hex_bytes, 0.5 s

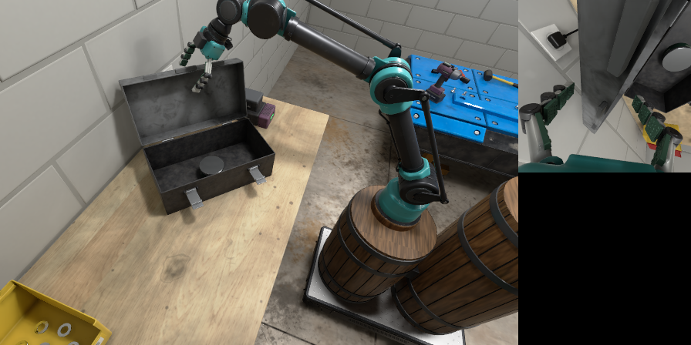R -186 523 837, -55 84 -4, 47 26 -85, 106. Camera 824, 6 76 64, 100 -8 0

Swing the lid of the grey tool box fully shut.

8067F37FC80080080069E
